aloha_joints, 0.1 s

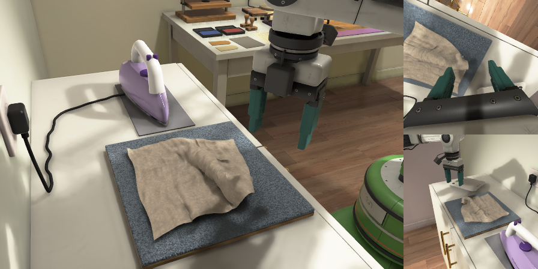R joints -23 89 85 101 -91 -95 -84, 729 -216 155, 0 0 -100, -11 99 0, 70. Torso joints 388. Camera 1152 -19 430, -65 -54 -54, -65 76 2
[-0.403, 1.560, 1.478, 1.759, -1.580, -1.660, -1.464, 0.74, 0.388]

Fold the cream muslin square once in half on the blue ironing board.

[-0.444, 1.522, 1.511, 1.696, -1.531, -1.641, -1.375, 0.74, 0.388]
